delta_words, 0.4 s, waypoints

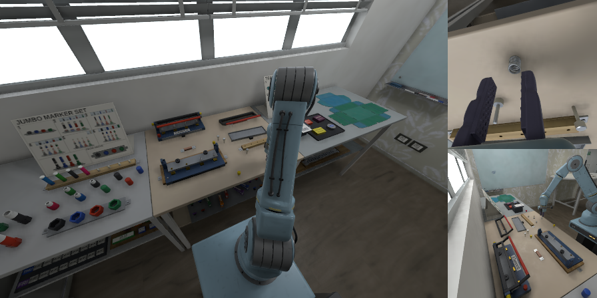R 243 622 528, 0 100 1, -92 1 -39, 29. Head -23 46. Camera 669, 0 72 70, 100 0 0

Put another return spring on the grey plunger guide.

R right 1 down 24 away 1 tipaway 0 E500500
